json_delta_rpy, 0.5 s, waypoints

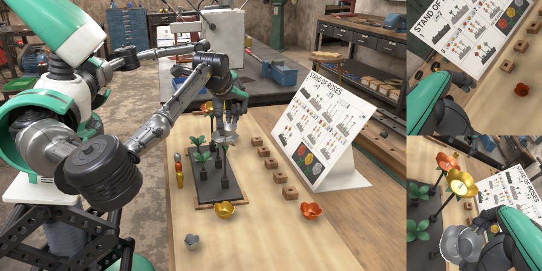R 504 -118 241, 3 1 -100, 56 83 2, 51, tips 15 14 124, 24 79 126, 6 80 126, -10 41 60, -21 41 54. L 590 320 165, 0 0 -100, -91 41 0, 87, tips 15 4 124, 24 -98 125, 6 -98 125, -10 -40 66, -21 -39 60. Base. Camera 360 -895 598, 9 89 -44, 99 -12 -4

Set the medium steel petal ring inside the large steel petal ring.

{"right": {"position": {"x": -4.5, "y": 11.0, "z": -12.8}, "rotation": {"roll": 0.1, "pitch": -0.8, "yaw": 0.8}, "grip": 0.38, "thumb": {"thumb_x": 0.2, "thumb_y": 5.5, "thumb_z": -0.5}, "index": {"index_x": -0.9, "index_y": -3.4, "index_z": -0.3}, "middle": {"middle_x": 0.0, "middle_y": -2.2, "middle_z": -0.3}, "ring": {"ring_x": -0.5, "ring_y": -0.4, "ring_z": 0.3}, "little": {"little_x": 0.5, "little_y": -0.4, "little_z": 0.3}}, "left": {"position": {"x": -0.1, "y": -0.1, "z": 0.2}, "grip": 0.91, "thumb": {"thumb_x": 0.1, "thumb_y": 0.2, "thumb_z": 0.0}, "index": {"index_x": 0.0, "index_y": -0.2, "index_z": 0.0}, "middle": {"middle_x": 0.0, "middle_y": 0.1, "middle_z": 0.0}, "ring": {"ring_x": 0.0, "ring_y": 0.0, "ring_z": 0.1}, "little": {"little_x": 0.3, "little_y": 0.0, "little_z": 0.0}}, "base": {"forward": -0.1, "left": 0.0, "turn_left": 0.0}}
